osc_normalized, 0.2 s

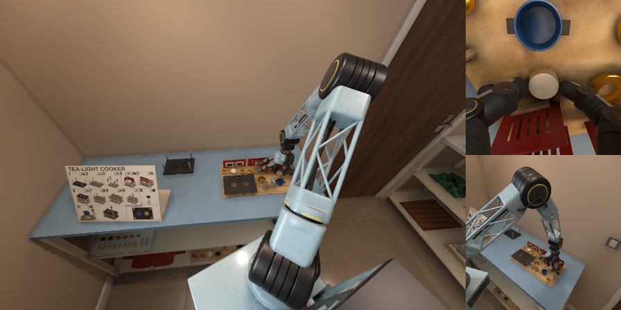R 503 -423 913, -1 0 -100, 67 74 0, 36, tips 0 -30 176, 30 125 157, 0 29 178, -30 125 157. Base. Camera 12 165 1758, 63 -33 -70, -46 -89 0

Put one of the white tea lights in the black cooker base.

[0.000, 0.000, 0.000, 0.000, 0.000, 0.000, 0.73, 0.000, 0.000, 0.000, 0.000, -0.007, 0.007, 0.000, 0.000, 0.000, 0.000, 0.000, 0.000, 0.000, 0.000, 0.000]
